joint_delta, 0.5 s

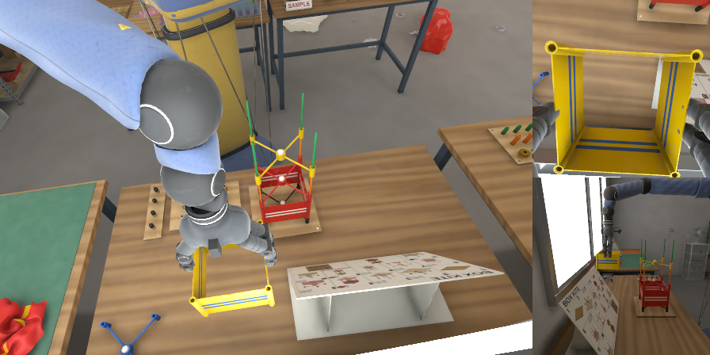R joints 100 38 -119 75 -69 12 63, 915 -386 328, 2 -1 -100, 42 91 0, 138, tips 0 -82 177, 15 78 179, -15 78 178. Torso joints 880. Base. Camera 1150 -404 869, -54 27 -80, 53 85 -7

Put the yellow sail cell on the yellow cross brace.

R594504496591447539566485t500509502i500492502m500491502 T502 B500500500
